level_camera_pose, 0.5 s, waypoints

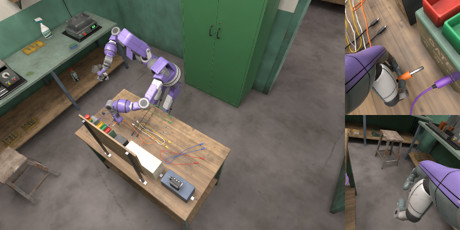R -805 1484 1530, 6 97 -24, -96 0 -27, 13, tips 17 27 106, 17 67 108, 7 44 75, -10 40 66. L -633 1568 1071, -38 90 19, -74 -43 53, 0, tips 17 -37 105, 18 -58 107, 6 -45 63, -10 -42 56. Base. Camera 2427, -6 81 58, 100 8 0
R299871632506597476404500473013t500500500i500500500m500500500r500500500 L342892518462590519426457553000t500500500i500500500m500500500r500500500 B500500500

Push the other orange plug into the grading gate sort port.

L337894511461590519426458552000t502482489i504518488
